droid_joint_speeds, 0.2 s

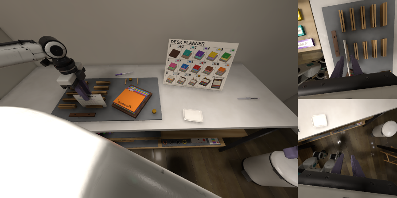R joints 119 74 -104 124 -76 97 -130, 350 -320 1031, 0 0 -100, 0 -100 0, 30. L joints 53 96 -61 113 90 -81 -47, 333 482 916, 0 1 -100, 90 43 0, 27. Torso joints 380. Base. Head 24 52. Camera 139 31 1343, 57 25 -78, 41 -91 0

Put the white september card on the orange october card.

[0.00, 0.00, 0.00, 0.00, 0.00, 0.00, 0.00, 0.77, 0.00, 0.00, 0.00, 0.00, 0.00, 0.00, 0.00, 1.00, 0.000, 0.000, 0.000, 0.00, 0.00, 0.00]
